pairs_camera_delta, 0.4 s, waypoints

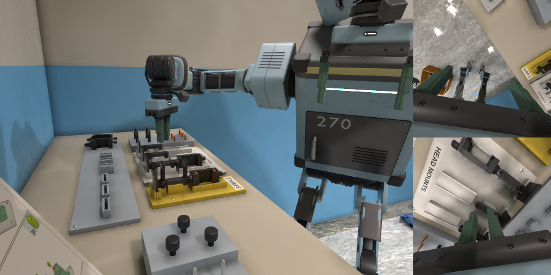R -134 0 800, -2 97 26, -38 23 -90, 20. L 270 -68 462, -2 96 27, -87 -15 47, 110. Base. Camera 300, 2 -96 -27

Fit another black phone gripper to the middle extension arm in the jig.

R: position x=-87 y=-17 z=+47 rotation rx=-0.5 ry=+45.6 rz=+12.9 | L: position x=+0 y=+0 z=+0 | base forward=+0 left=+0 turn_left=+0.0
